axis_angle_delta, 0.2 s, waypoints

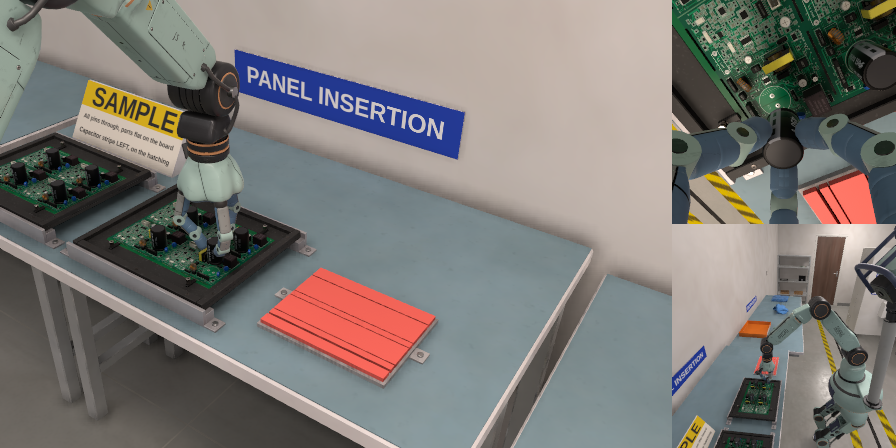R 489 71 85, 0 -1 -100, 53 -85 1, 19, tips 0 -17 146, 14 9 146, -17 10 146. Base. Camera -161 -540 682, 72 44 -54, 54 -84 4

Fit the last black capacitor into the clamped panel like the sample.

position: -0.3 0.8 -1.1; rotation: 0.69 0.16 0.71 0.7; gripper: 0.5; thumb: 0.0 1.2 -0.6; index: -1.5 -0.9 -0.9; middle: 1.5 -0.9 -0.8
base: 0.0 0.0 0.0
